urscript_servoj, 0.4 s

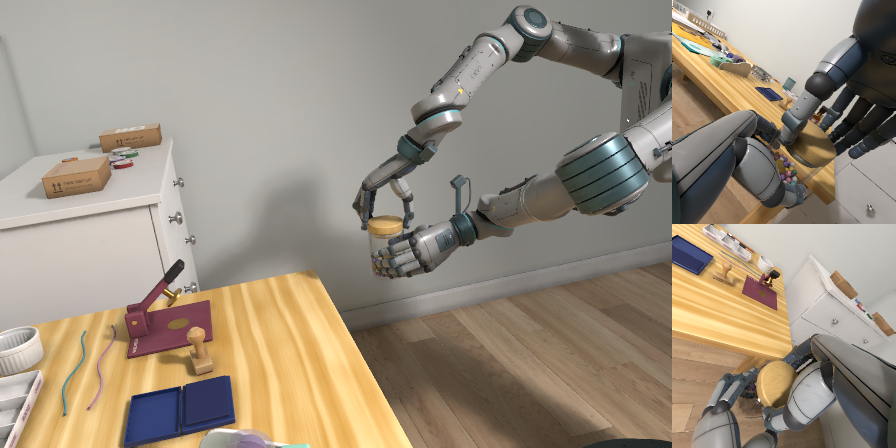R joints 115 -14 53 65 76 65 -115, 606 162 133, 0 -1 -100, 100 -3 0, 62, tips 15 9 122, 21 87 123, 4 86 123, -12 82 120, -27 83 106. L joints 76 46 69 112 -41 106 -19, 607 164 77, 91 -28 -31, -29 -96 2, 62, tips 15 -7 123, 20 -83 123, 4 -84 123, -13 -83 120, -28 -79 107. Torso joints 735. Camera 458 1170 493, 22 -92 -33, -97 -20 -11
servoj([2.0126, -0.2464, 0.9199, 1.1271, 1.3328, 1.1359, -2.0143]) # right
rq_move(84) # right
set_thumb([0.015, 0.009, 0.122]) # right
set_index([0.021, 0.087, 0.123]) # right
set_middle([0.004, 0.086, 0.123]) # right
set_ring([-0.012, 0.082, 0.120]) # right
set_little([-0.027, 0.083, 0.106]) # right
servoj([1.3220, 0.8058, 1.2042, 1.9510, -0.7154, 1.8477, -0.3356]) # left
rq_move(85) # left
set_thumb([0.015, -0.007, 0.123]) # left
set_index([0.020, -0.083, 0.123]) # left
set_middle([0.004, -0.084, 0.123]) # left
set_ring([-0.013, -0.083, 0.120]) # left
set_little([-0.028, -0.079, 0.107]) # left
set_torso([0.735])

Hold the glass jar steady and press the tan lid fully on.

servoj([2.0140, -0.2455, 0.9197, 1.1300, 1.3317, 1.1354, -2.0118]) # right
rq_move(126) # right
set_thumb([0.019, 0.049, 0.111]) # right
set_index([0.020, 0.059, 0.120]) # right
set_middle([0.005, 0.071, 0.121]) # right
set_ring([-0.012, 0.078, 0.120]) # right
set_little([-0.027, 0.080, 0.107]) # right
servoj([1.3233, 0.8073, 1.2046, 1.9548, -0.7155, 1.8498, -0.3379]) # left
rq_move(127) # left
set_thumb([0.017, -0.047, 0.112]) # left
set_index([0.020, -0.059, 0.121]) # left
set_middle([0.004, -0.069, 0.121]) # left
set_ring([-0.012, -0.076, 0.119]) # left
